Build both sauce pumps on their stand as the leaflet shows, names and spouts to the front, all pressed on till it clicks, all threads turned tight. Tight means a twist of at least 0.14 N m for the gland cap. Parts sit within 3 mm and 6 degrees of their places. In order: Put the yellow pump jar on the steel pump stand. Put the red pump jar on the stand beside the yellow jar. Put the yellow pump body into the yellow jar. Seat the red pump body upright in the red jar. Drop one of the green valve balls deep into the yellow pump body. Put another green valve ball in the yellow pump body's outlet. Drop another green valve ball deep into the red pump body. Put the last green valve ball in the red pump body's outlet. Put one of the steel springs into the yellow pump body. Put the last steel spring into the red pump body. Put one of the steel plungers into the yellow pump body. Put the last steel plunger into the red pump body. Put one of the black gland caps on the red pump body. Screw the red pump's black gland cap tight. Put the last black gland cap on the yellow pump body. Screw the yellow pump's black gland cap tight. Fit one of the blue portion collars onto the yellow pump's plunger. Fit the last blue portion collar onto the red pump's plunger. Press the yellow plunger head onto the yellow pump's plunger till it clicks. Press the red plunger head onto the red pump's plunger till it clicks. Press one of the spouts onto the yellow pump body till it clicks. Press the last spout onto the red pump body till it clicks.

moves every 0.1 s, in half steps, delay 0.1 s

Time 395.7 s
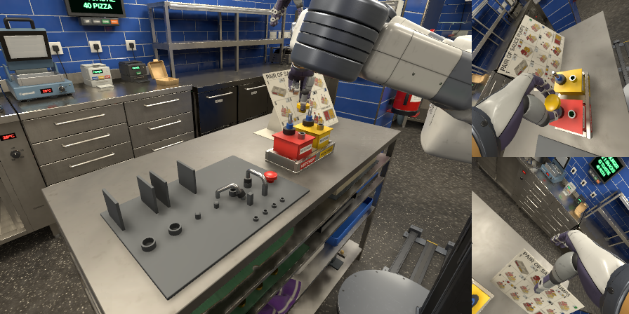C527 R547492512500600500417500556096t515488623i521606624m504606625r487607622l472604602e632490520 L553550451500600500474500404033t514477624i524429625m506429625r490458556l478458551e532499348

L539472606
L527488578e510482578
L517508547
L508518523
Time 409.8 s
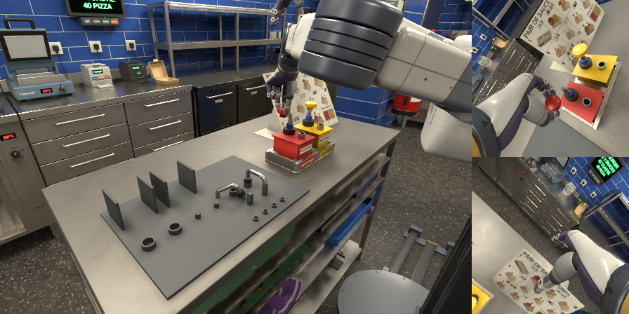C527 R547492512500600500417500556096t515488623i521606624m504606625r487607622l472604602e632490520 L537552446500600499516499401033t514478624i525430626m506430625r489457556l478458551e533502338

L514474536502484499500
L506490515
hold
hold
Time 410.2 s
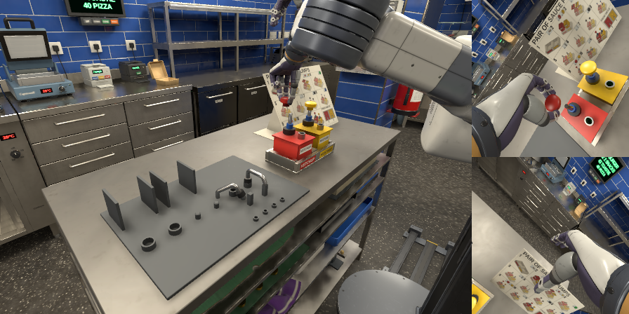C527 R547492512500600500417500556096t515488623i521606624m504606625r487607622l472604602e632490521 L540547453500600500525500403033t514478624i525430626m506430625r489457556l478458551e533497347

L500500500500500500500
L500500500
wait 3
L502502499t502486497
L504504499
L508506498
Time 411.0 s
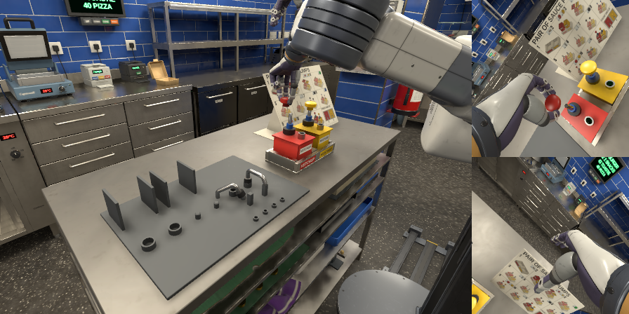C527 R547492512500600500417500556096t515488623i521606624m504606625r487607622l472604602e632490521 L540548453500600500525500403033t514478624i525430626m506430625r489457556l478458551e532497347

L508508498
L508508498499500498500
L508508498
L508508498
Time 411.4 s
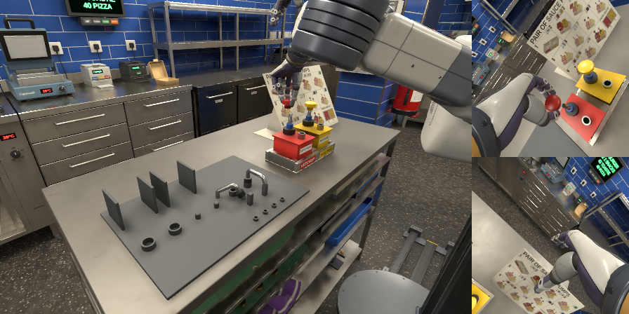C527 R547492512500600500417500556096t515488623i521606624m504606625r487607622l472604602e632490521 L541549452501600500525500403033t515478624i525430626m506430625r489457556l478458551e532497347

L508508498
L508506498e502494499
L508506498
L508508500
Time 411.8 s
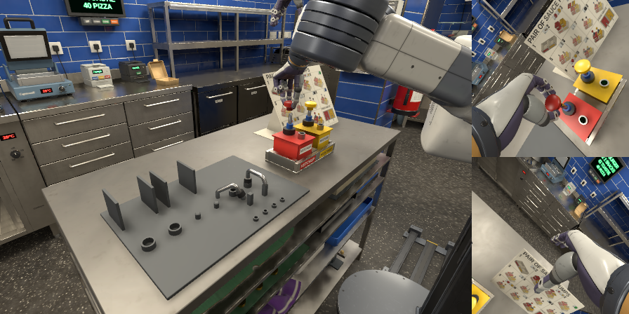C527 R547492512500600500417500556096t515488623i521606624m504606625r487607622l472604602e632490521 L543550452501600500525499403033t515478624i525430626m506430625r489457556l478458551e532497347

L504512499
L502510499
L500508500
L500506500
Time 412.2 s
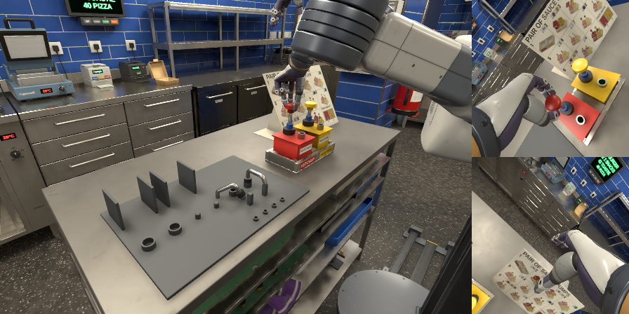C527 R547492512500600500417500556096t515488623i521606624m504606625r487607622l472604602e632490521 L544552452501600500525499403033t515478624i525430626m506430625r489457556l478458551e532497347

L500506500
L500504500
L500504500
L500506500
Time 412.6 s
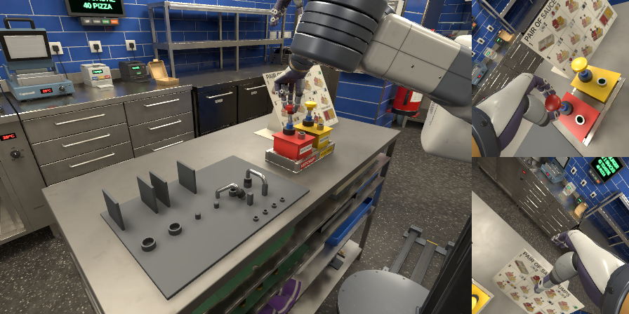C527 R547492512500600500417500556096t515488623i521606624m504606625r487607622l472604602e632490521 L544553452501600500525499403033t515478624i525430626m506430625r489457556l478458551e532498347

L500508500
L500510500
L500500500
hold
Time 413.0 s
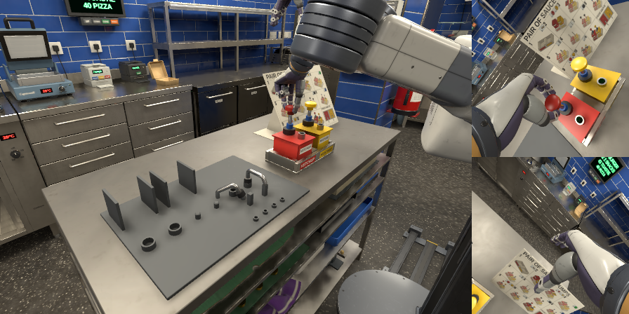C527 R547492512500600500417500556096t515488623i521606624m504606625r487607622l472604602e632490521 L544554452501600500525500403033t515478624i525430626m506430625r489457556l478458551e532498347

hold
hold
hold
hold
Lt502481495i498510497m499509497r500500501l501500501
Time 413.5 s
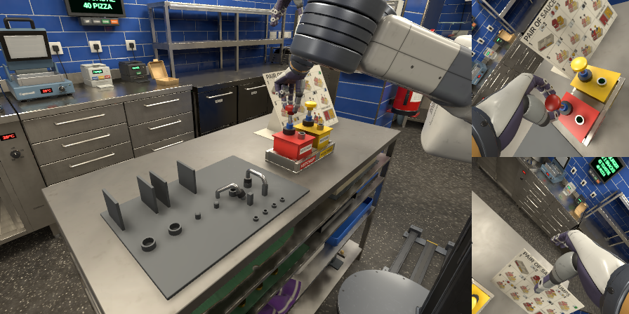C527 R547492512500600500417500556096t515488623i521606624m504606625r487607622l472604602e632490521 L544554452501600500525499403033t515478624i525430626m506430625r489457556l478458551e532498347

Lt503469489i497516495m499515495
Lt504462485i497519494m499519493
L498500501t504462485i498520494
Lr500499499
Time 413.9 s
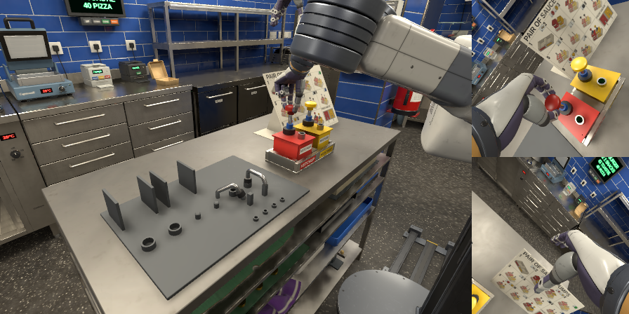C527 R547492512500600500417500556096t515488623i521606624m504606625r487607622l472604602e632490521 L544554452501600500525499403031t515477624i524430625m505431625r490457557l478458552e532498347

Ll500500499
Lm500519493
hold
L500504500
L500508500
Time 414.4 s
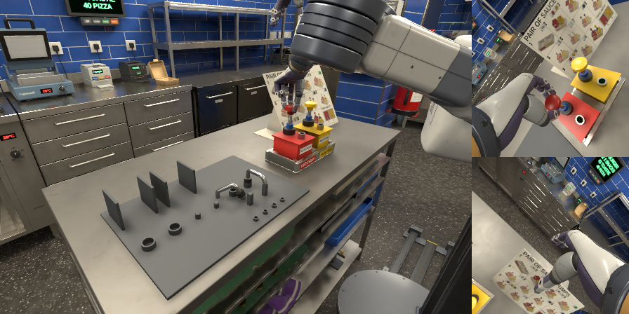C527 R547492512500600500417500556096t515488623i521606624m504606625r487607622l472604602e632490521 L544554452501600500525499403031t515476624i525431625m506430625r490457556l478458551e532498347

L500514500
L500516500
L500520500499500498500
L500524500
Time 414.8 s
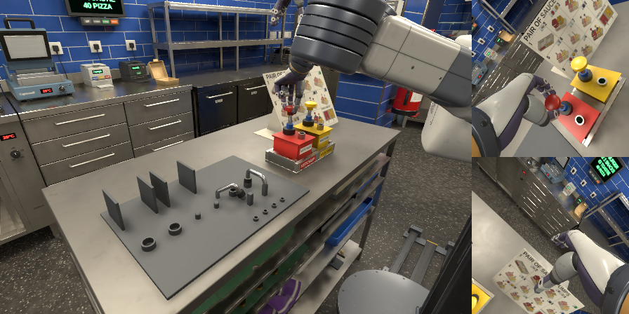C527 R547492512500600500417500556096t515488623i521606624m504606625r487607622l472604602e632490521 L544555452501600500525500403031t515476624i525431625m506430625r490457556l478458551e532499347

L498526501
L498528499
L498532499
L498536499
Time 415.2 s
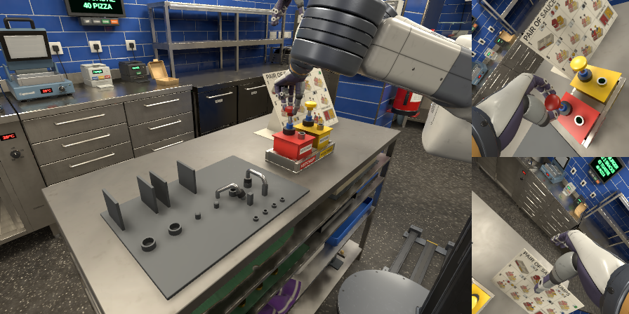C527 R547492512500600500417500556096t515488623i521606624m504606625r487607622l472604602e632490521 L544555452501600501525501403031t515477624i525431625m506431625r490457556l478458551e532500347

L498540499
L498544499
L498540499
L497502503500500500500
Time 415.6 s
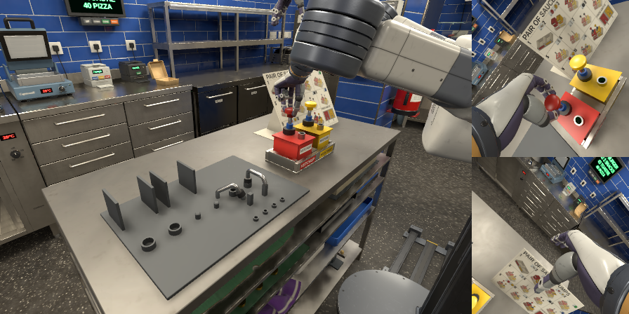C527 R548492511500600500417500556096t515488623i521606624m504606625r487607622l472604602e632490521 L544557452501600502525501403031t515477624i525432625m506431625r490457556l478458551e531500347

L496502501498500499500
hold
R498500501
hold
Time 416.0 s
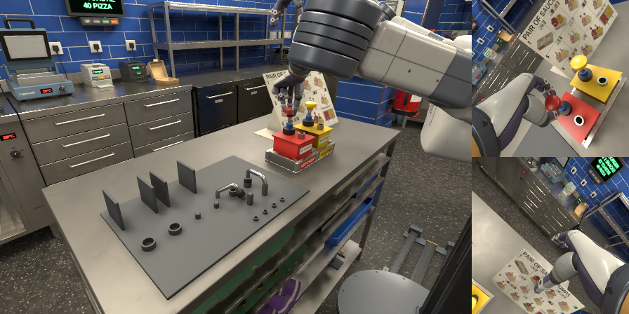C527 R547492512500600500417500556096t515488623i521606624m504606625r487607622l472604602e632491521 L544556452501600501525500403031t515477624i525432625m506431625r490457556l478458551e531500347

hold
L498502501
hold
L498502501
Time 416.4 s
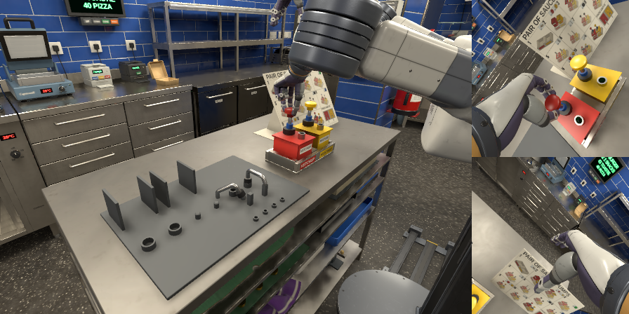C527 R547492512500600500417500556096t515488623i521606624m504606625r487607622l472604602e632490521 L544556452501600501525500403031t515477624i525432625m506431625r490457556l478458551e531500347

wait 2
L500500500
hold
Li496519494m500519492
hold
Lt502476493i498512497m500512496
Lt500496499i501502499m500502499
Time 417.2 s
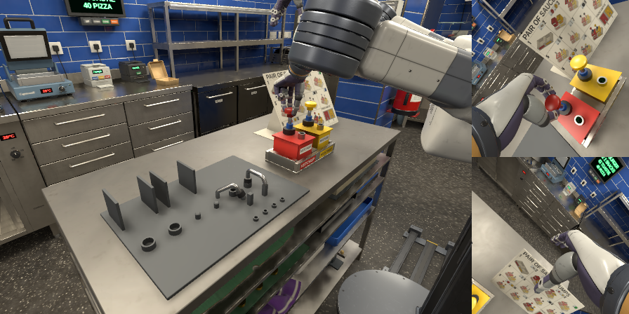C527 R547492512500600500417500556096t515488623i521606624m504606625r487607622l472604602e632490521 L544556452501600501525500403031t515477624i524431625m506431625r490457556l478458551e531500347

Lt500502500i501499500m500498500
Lt500503500i500496500m499496500
Lt500506500i500492500m499493500r500501501l500501501
Lt501508500i499490500m500490500r500500503
